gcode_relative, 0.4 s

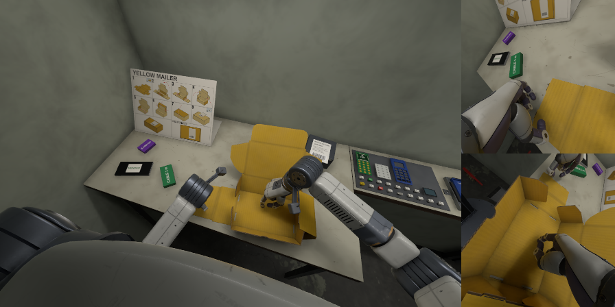R 418 -70 897, -2 -39 -92, 4 92 -39, 0, tips 33 78 95, 29 110 121, 5 40 64, -10 37 58, -22 37 55. L 341 224 882, -9 -19 -98, -46 -86 21, 29, tips 16 -16 107, 16 -77 107, 6 -44 74, -10 -40 66, -21 -39 60. Head 18 52. Camera 120 23 1533, 59 19 -79, 31 -95 0

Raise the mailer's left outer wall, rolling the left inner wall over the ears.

T2 G91 G1 X2.4 Y-2.3 Z-15.9 A0.0 B0.8 C2.4 S28.9
